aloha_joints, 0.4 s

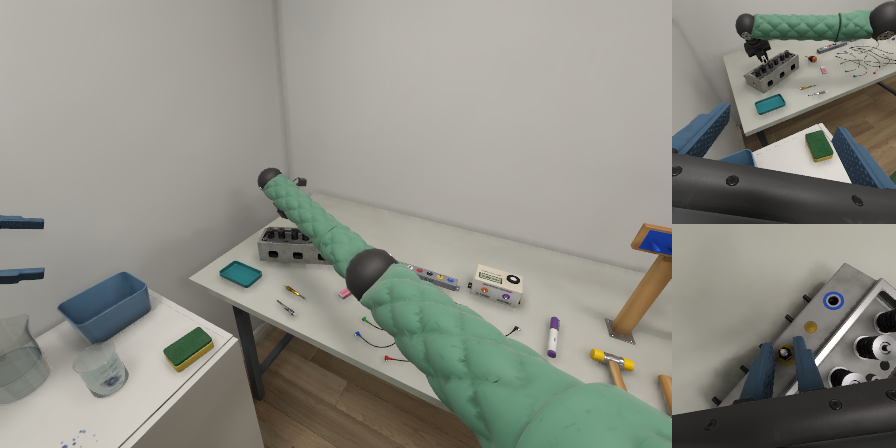R joints 69 -3 -40 36 8 -100 72, 1088 -94 87, 15 -45 -88, -80 -58 16, 21. L joints 15 65 5 116 -67 62 -58, 687 417 328, 45 -81 -39, -88 -33 -33, 110. Torso joints 672. Camera 153 -12 636, 84 -18 -51, -21 -98 1
[0.255, 1.129, 0.081, 2.030, -1.171, 1.073, -1.006, 1.00, 1.210, -0.047, -0.696, 0.628, 0.131, -1.741, 1.262, 0.19, 0.672]

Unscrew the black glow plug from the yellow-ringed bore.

[0.255, 1.129, 0.082, 2.030, -1.171, 1.073, -1.006, 1.00, 1.207, -0.044, -0.694, 0.637, 0.134, -1.741, 1.257, 0.00, 0.672]
